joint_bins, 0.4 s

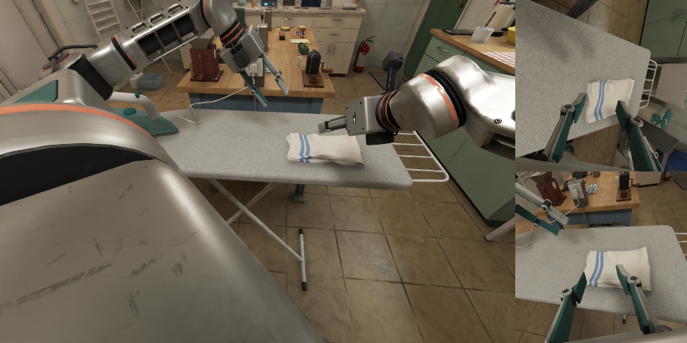R joints 105 -6 -94 81 -122 50 26, 573 295 1035, 38 68 -63, 88 -48 0, 60. L joints 67 84 -43 96 -102 91 26, 572 523 1034, 45 -36 -81, 52 -63 57, 60. Torso joints 239. Camera 124 63 1328, 46 55 -69, 77 -64 0

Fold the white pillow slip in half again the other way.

done
